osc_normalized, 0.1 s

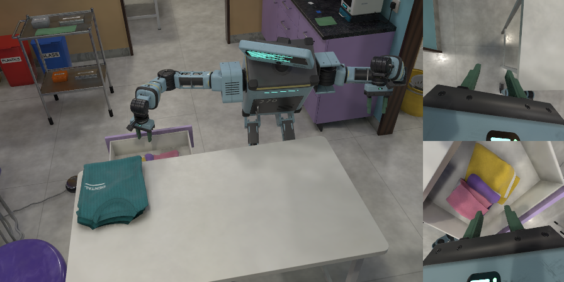R 269 -705 842, -7 -5 -100, -41 -91 7, 48. L 424 384 1028, 37 -3 -93, -9 -100 0, 55. Base. Camera 1879 -402 2172, -76 2 -65, 6 100 -5

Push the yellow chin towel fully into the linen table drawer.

[0.017, -0.034, -0.031, -0.009, -0.035, -0.092, 0.14, 0.000, 0.000, 0.000, 0.000, 0.000, 0.000, 0.01, 0.000, 0.000, 0.000]
